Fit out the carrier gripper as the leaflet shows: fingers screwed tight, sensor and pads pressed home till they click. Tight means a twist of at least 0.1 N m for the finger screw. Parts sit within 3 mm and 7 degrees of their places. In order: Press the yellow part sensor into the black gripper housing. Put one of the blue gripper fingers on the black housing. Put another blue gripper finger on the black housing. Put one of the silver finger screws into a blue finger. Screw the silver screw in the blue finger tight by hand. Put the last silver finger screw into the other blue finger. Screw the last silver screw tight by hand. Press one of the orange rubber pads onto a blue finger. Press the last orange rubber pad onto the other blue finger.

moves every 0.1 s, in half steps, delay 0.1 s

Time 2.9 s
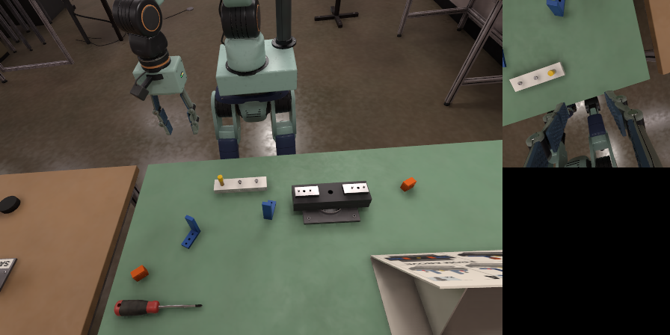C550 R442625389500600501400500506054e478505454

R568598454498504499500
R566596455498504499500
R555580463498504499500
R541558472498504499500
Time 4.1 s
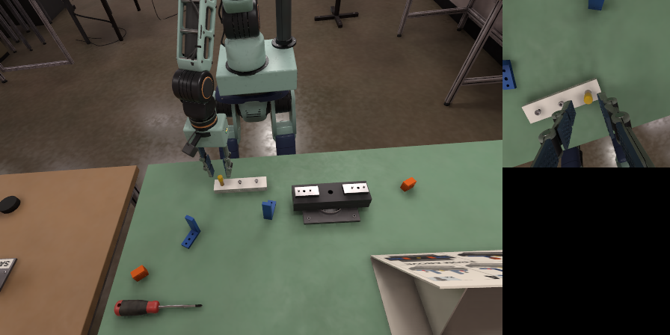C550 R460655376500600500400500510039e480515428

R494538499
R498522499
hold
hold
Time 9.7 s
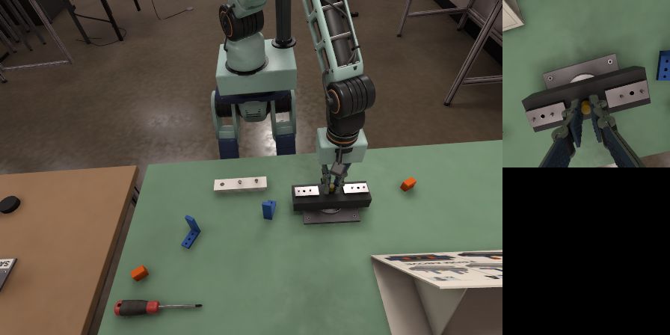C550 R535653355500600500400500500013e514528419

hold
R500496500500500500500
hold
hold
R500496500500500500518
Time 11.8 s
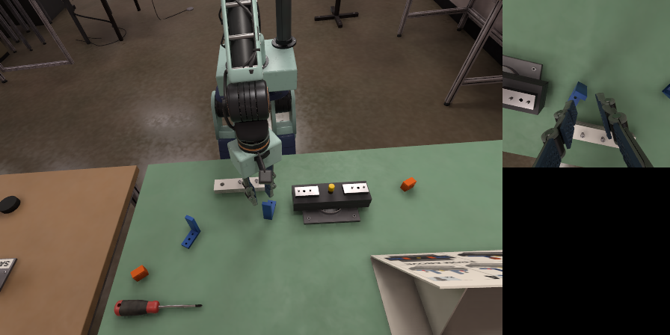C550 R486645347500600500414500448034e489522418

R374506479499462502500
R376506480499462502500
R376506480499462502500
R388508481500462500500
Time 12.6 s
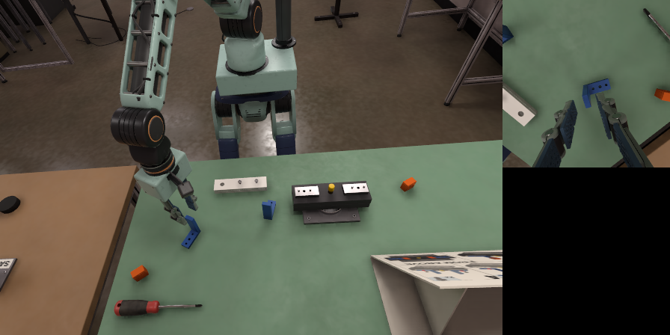C550 R442648340501600500452500412034e463531412

hold
hold
hold
R500524500
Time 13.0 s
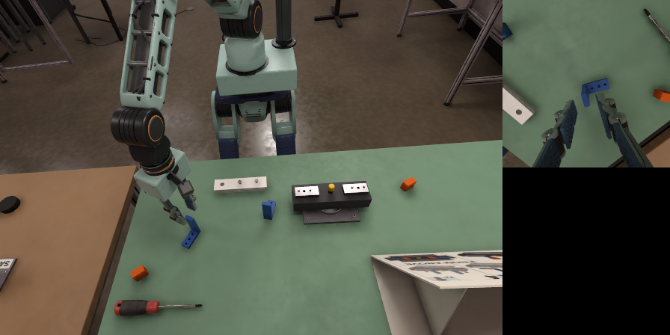C550 R442648340500600500453500412034e462530412

R499548502
R498556504
R498544504
R500524504
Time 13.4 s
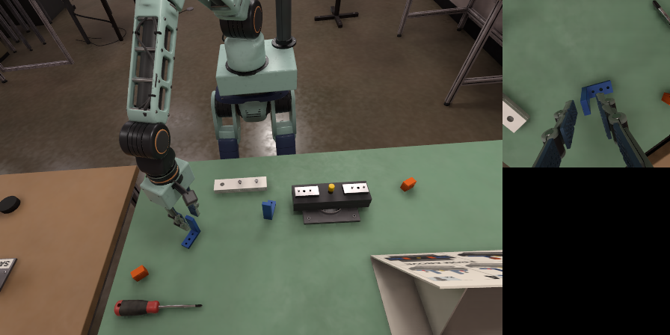C550 R442658341500600500453500412034e461535408

R500508500
hold
R500500500500500500466
hold
hold
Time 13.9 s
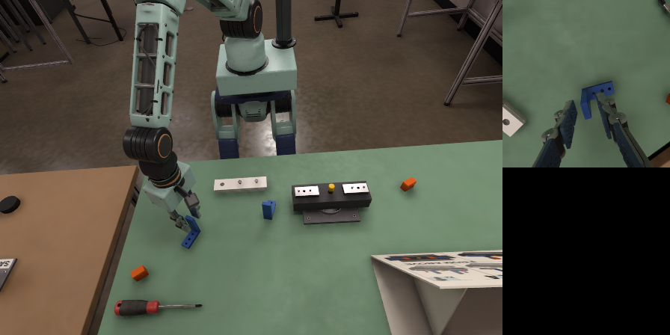C550 R442659341500600500453500412034e461535408

hold
hold
hold
hold
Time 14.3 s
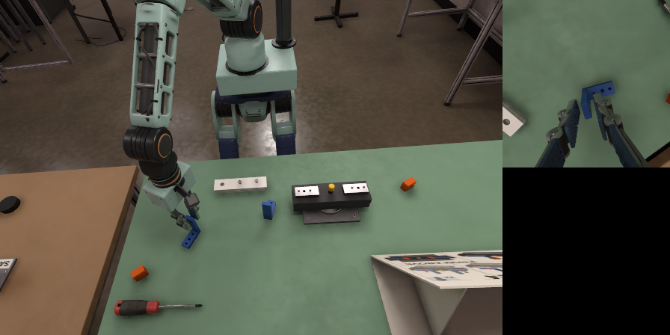C550 R442659341500600500453500412012e461535408

hold
hold
hold
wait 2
R508464502500514500500e520480513
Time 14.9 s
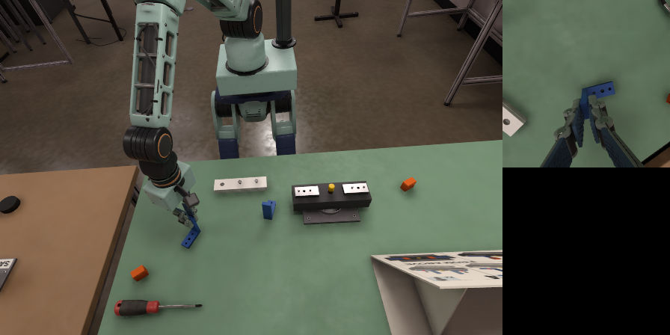C550 R442659341500600500453500412009e461535408

R521428504500528500500
R555414508500534500500
R584426516502538501500
R607448519502538501500
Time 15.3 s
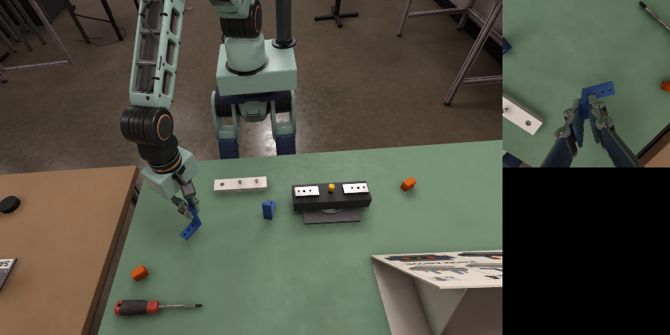C550 R450645342500600499435500424009e471526415

R620466520500538500500
R622476521501538498500
R623478522501540498500
R623480522501540498500
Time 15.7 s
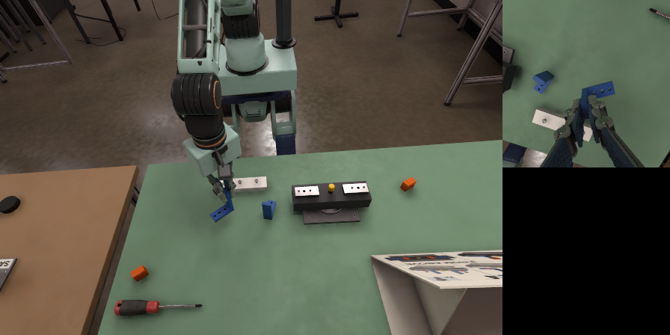C550 R475637347499600499416499446009e484519422

R622480521501538498500
R620480520501538498500
R622482521501538498500
R622484520501538498500
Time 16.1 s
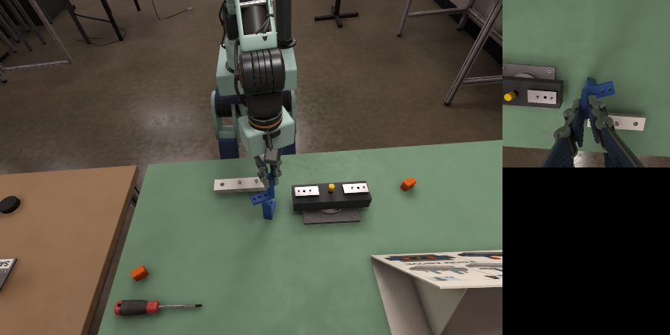C550 R502633351499600500404499473009e495517427

R618488520501538498500
R584510516500530500500
R547528508500520500500
R519524503499510497500
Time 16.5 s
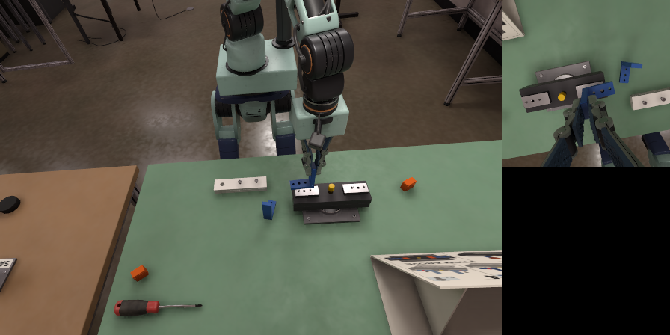C550 R524633355499600500400499497009e504519427

R504508500499504497500
hold
hold
R499508502
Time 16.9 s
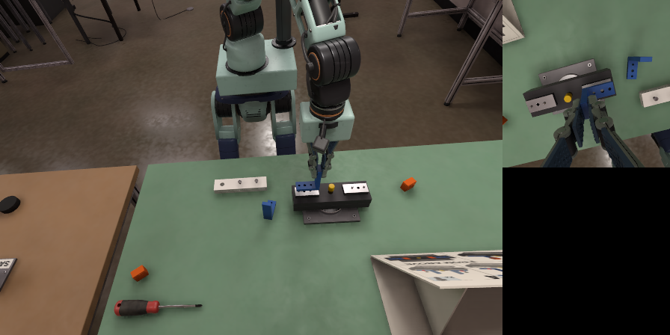C550 R525635355500600500400500500009e504519427

R500516504500498500500
R501516503
R500512500
R500510500
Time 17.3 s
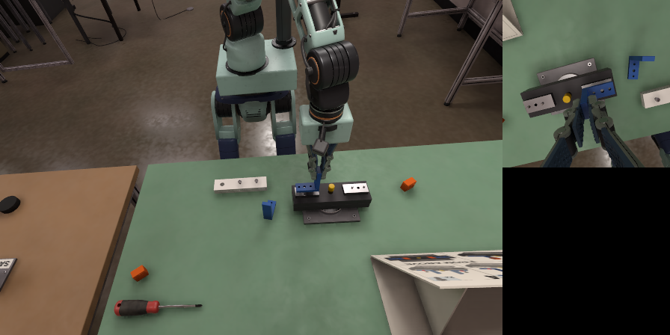C550 R525638355500600500400500500009e504519426

R500510500
R500506500
hold
hold
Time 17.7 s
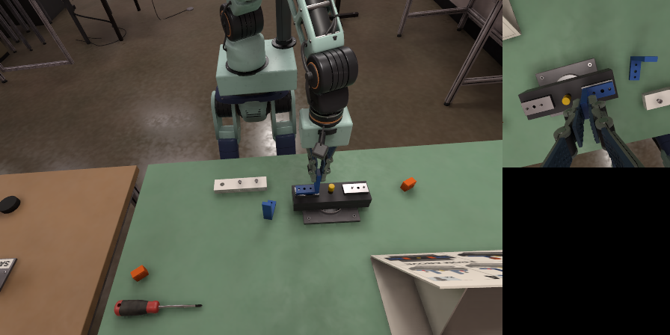C550 R525640355500600500400500500009e505520425

R500504500
R500508500
hold
hold
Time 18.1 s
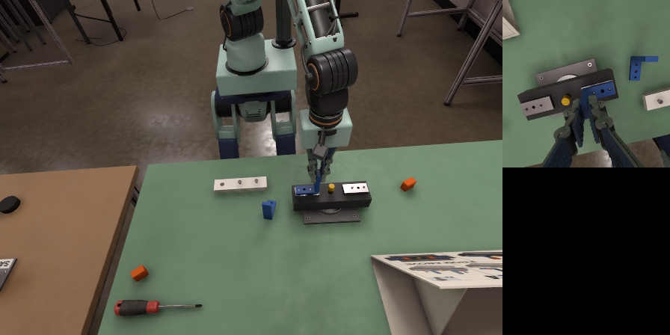C550 R525640356500600500400500500009e505520425

R500504500500500500517
hold
hold
hold
hold
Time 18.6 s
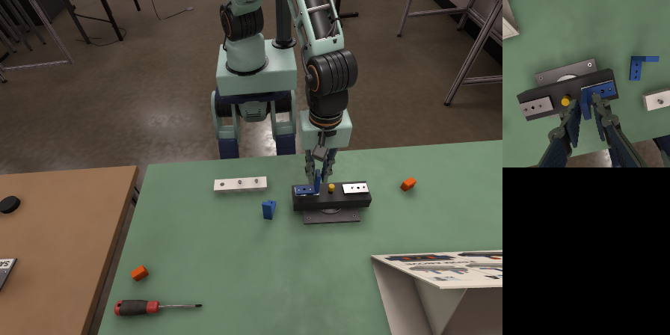C550 R525641356500600500400500500026e505520425

hold
R498480499500494500500
R498446499500482500500
R482426495500462500508
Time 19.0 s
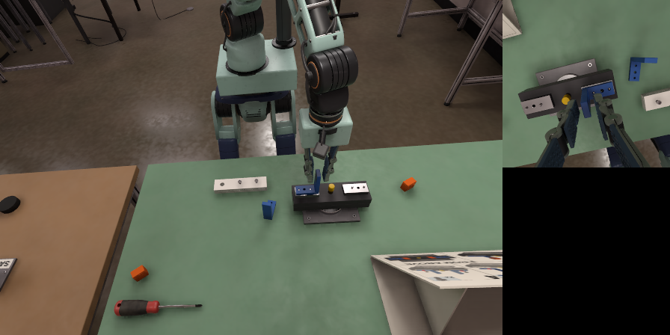C550 R525638355500600500400500496026e504520425

R452430489500440500500
R424470482502426501500
R412528478502422501500
R412570475500422500500
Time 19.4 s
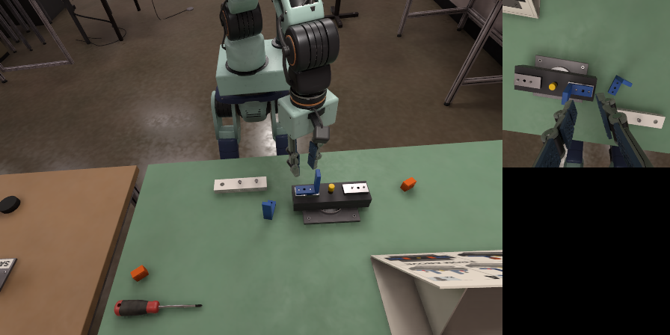C550 R513627353500600500412500452034e497516429

R413584476500422500500
R422574481499420502500
R438556484499420502500
R462534490497440501500
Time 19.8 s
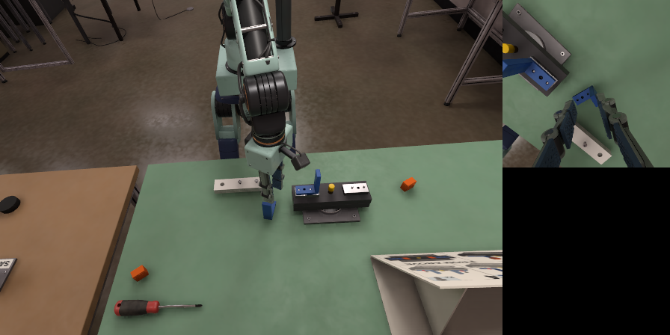C550 R496644348500600500455500411034e487521419

R484516496498470499500
hold
hold
hold
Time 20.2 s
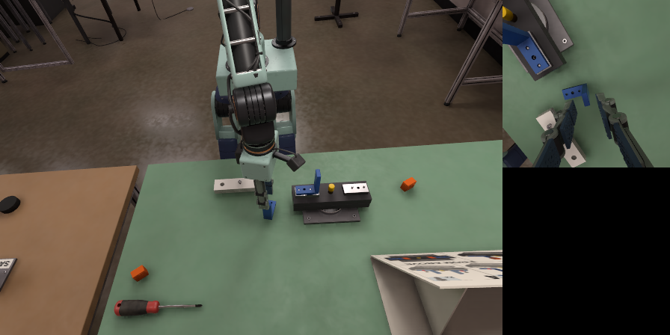C550 R492647347501600500474500403034e483523416

hold
R499526502
R499550502
R499556502
R499546502
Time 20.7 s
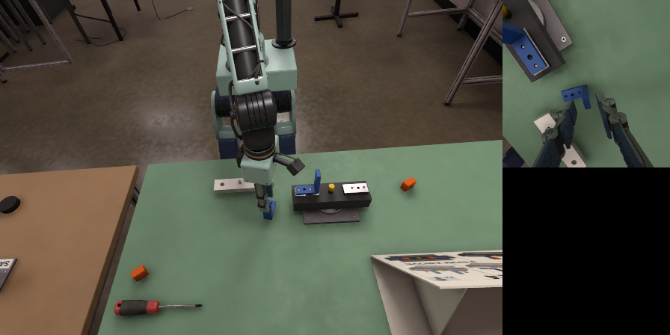C550 R492654348500600500474500403034e483527412

R499526502499502502500
hold
R500500500500500500500
R500500500500500500466
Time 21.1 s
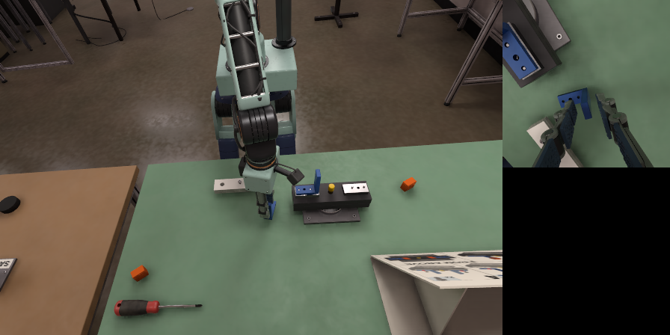C550 R492659348500600500473500404034e484528411

hold
hold
hold
hold
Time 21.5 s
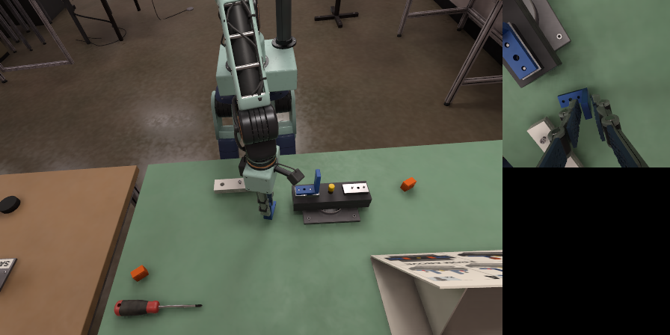C550 R492659348500600500473500404014e484528411

hold
hold
hold
R500460500500516500500
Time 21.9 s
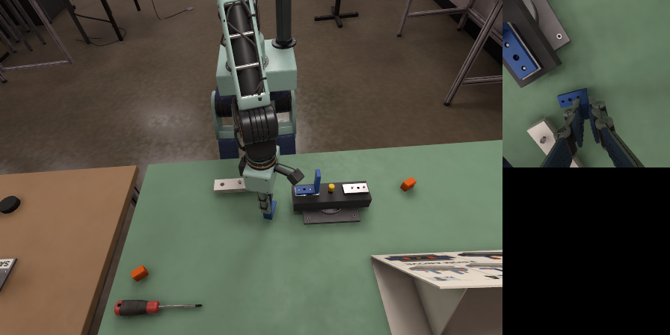C550 R492659348500600500473500404009e484528411

R500416500500534500500e514462543
R499384502500544500500e517454556
R502374501500546500500
R513370502503546499500
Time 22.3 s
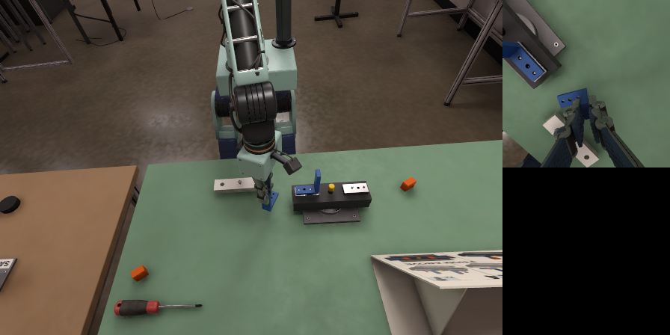C550 R492644348500600499454499411009e486521419

R529378504503546499500
R563404508502546501500
R598432514500548500500
R621466519500548500500
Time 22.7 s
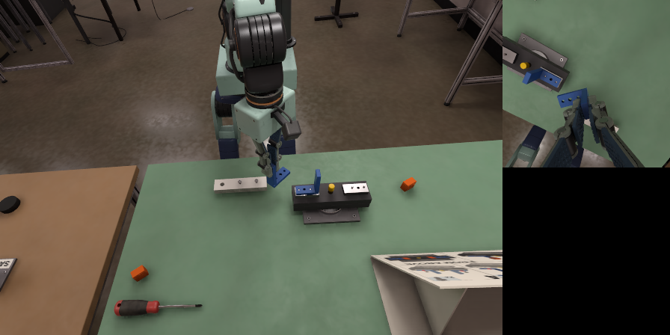C550 R499618349500600500426500433009e489514430

R628492518501546498500
R632510518501546498500
R627524520501546498500
R608554517501546498500
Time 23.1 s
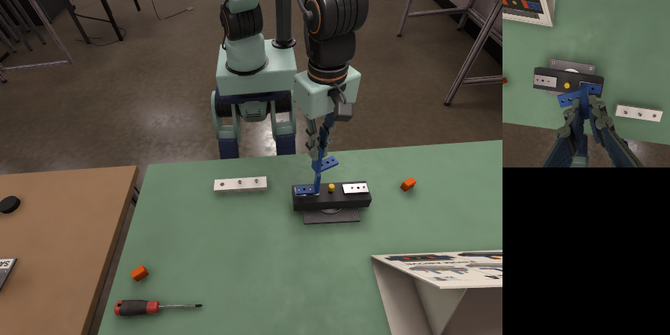C550 R526615352499600500407499463009e499515431

R581584512501546498500
R546588506499538497500
R517572502498526499500
R500540500498514499500
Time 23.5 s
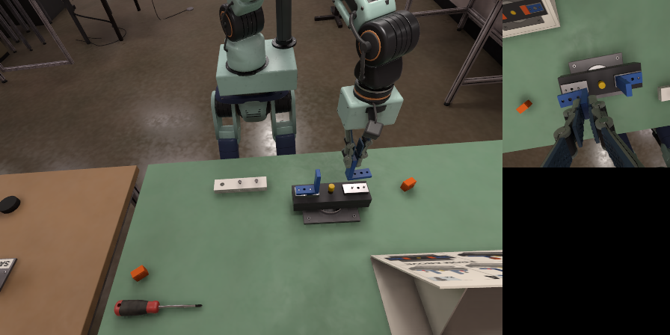C550 R545630355499600501400499494009e510521426

R498514499
hold
hold
R498510499500498500500
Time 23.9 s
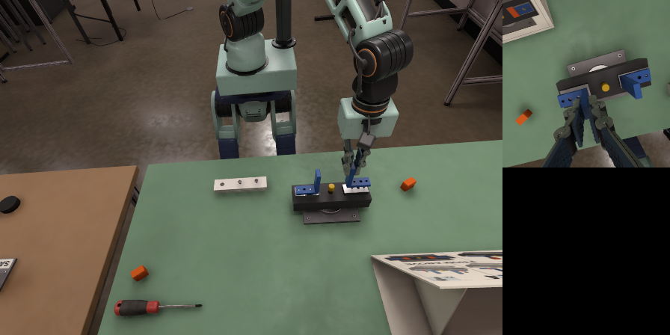C550 R545635355500600500400500501009e511523425

R498520499
R500522500500498500500
R500516500
R499510502
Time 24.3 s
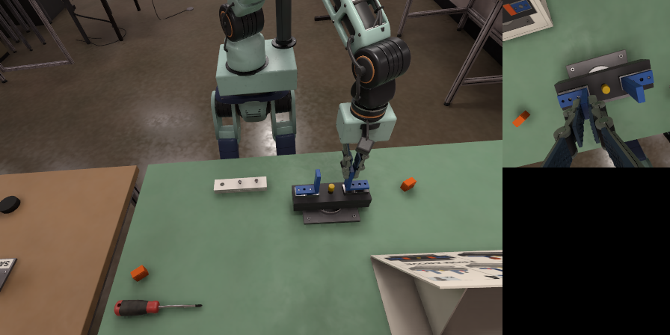C550 R545638355500600500400500500009e512524423

hold
hold
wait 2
R500502500
R500506500
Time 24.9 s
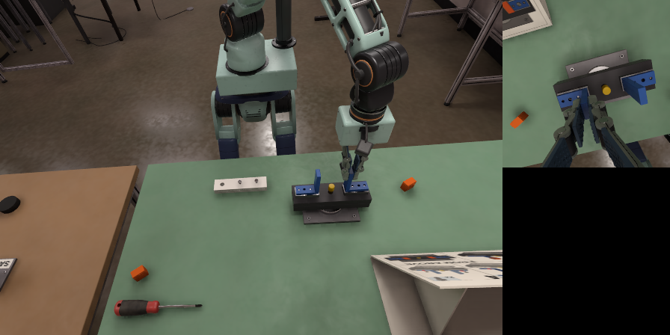C550 R545640355500600500400500499009e512524423

R500506500
hold
hold
R500504500500500500517
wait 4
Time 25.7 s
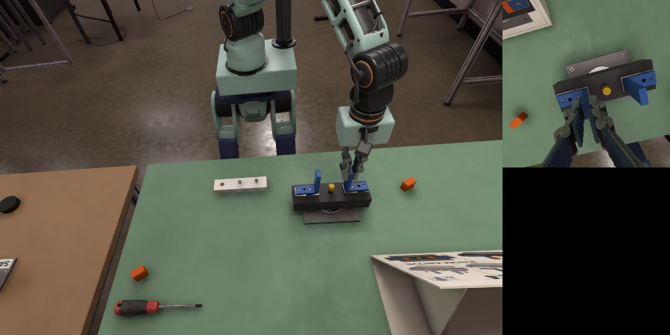C550 R545640355500600500400500499009e512524423

hold
hold
hold
R500480500500494500500
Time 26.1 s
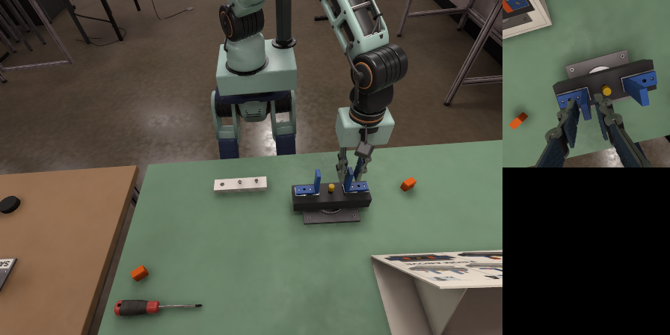C550 R545641355500600500400500499026e512524423

R498444499500484500500
R479418505500466500509
R450416515500446500500
R420450520500434500500
